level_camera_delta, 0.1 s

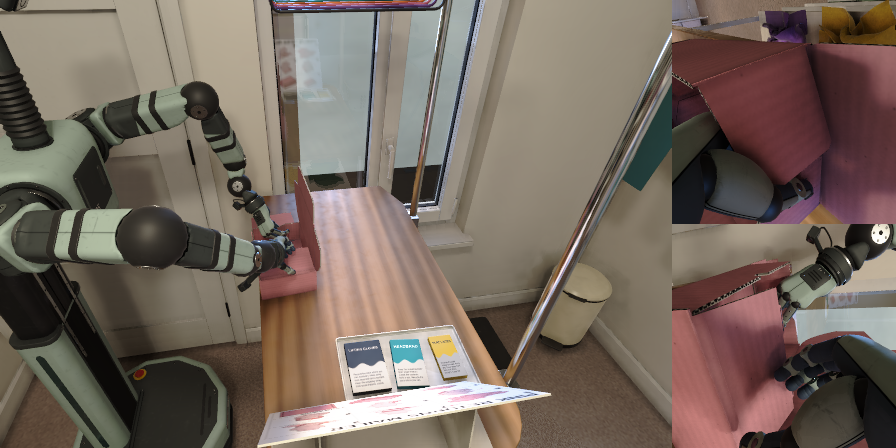R -114 698 751, 48 84 27, -33 -11 94, 49, tips 12 9 104, 17 70 105, 3 72 105, -10 73 102. L -159 770 959, 67 67 32, -12 -33 94, 0, tips 14 -32 104, 18 -43 105, 4 -41 103, -10 -37 101. Base. Camera 1661, 1 60 80, 100 -1 0

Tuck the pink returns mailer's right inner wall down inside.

R500514505500500500506t500499500i501508499m500499500r500498500 L500511497500499498500t502470485i498518491m500503498r500499500 B500500500
